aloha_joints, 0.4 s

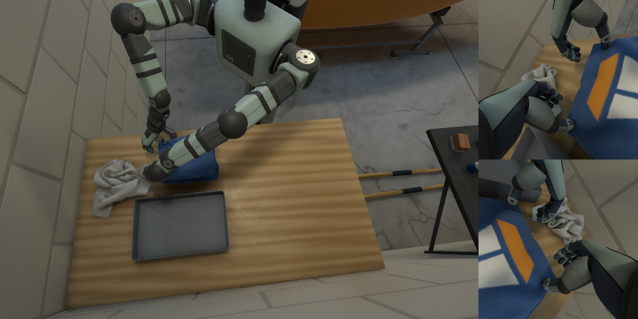R joints 115 6 36 102 45 14 24, 521 -111 72, -9 10 -99, 92 -36 -12, 42, tips 13 12 104, 17 66 105, 3 67 105, -10 67 102. L joints 95 -4 40 44 14 -39 -73, 608 -26 70, -10 9 -99, -37 92 12, 42, tips 13 -12 105, 18 -66 105, 3 -67 105, -10 -67 102. Torso joints 755. Base. Camera 628 383 982, -29 -20 -94, -63 78 3
[1.652, -0.078, 0.690, 0.761, 0.244, -0.683, -1.274, 0.52, 0.013, -0.012, 0.105, 0.018, -0.066, 0.105, 0.003, -0.067, 0.105, -0.010, -0.067, 0.102, 2.015, 0.099, 0.624, 1.786, 0.779, 0.238, 0.424, 0.52, 0.013, 0.012, 0.104, 0.017, 0.066, 0.105, 0.003, 0.067, 0.105, -0.010, 0.067, 0.102, 0.755, 0.000, 0.000, 0.000]

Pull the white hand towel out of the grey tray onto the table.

[1.709, -0.002, 0.760, 0.900, 0.233, -0.575, -1.305, 0.52, 0.013, -0.011, 0.105, 0.017, -0.066, 0.105, 0.003, -0.066, 0.105, -0.010, -0.067, 0.102, 2.068, 0.060, 0.629, 1.821, 0.850, 0.257, 0.473, 0.52, 0.013, 0.012, 0.104, 0.017, 0.067, 0.105, 0.003, 0.067, 0.105, -0.010, 0.067, 0.102, 0.756, 0.000, 0.000, 0.000]
